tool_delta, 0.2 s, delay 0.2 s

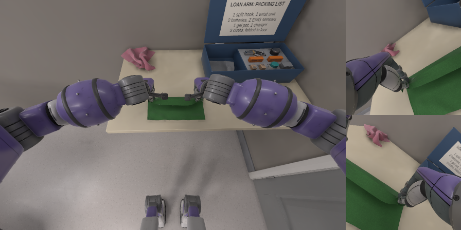R 106 462 358, 0 100 8, -4 -8 100, 0, tips 15 37 125, 21 49 125, 5 51 125, -13 47 122. L -95 461 355, 0 100 8, 4 8 -100, 0, tips 16 -38 125, 22 -50 126, 4 -49 125, -12 -47 122. Base. Head 0 60. Camera 1287, 0 87 50, 100 0 0

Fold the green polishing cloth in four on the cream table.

R499483523503500500500t502521492i499491496m500494497r500500500 L500518522497500500500t501480492i497512495m501504498r500500500
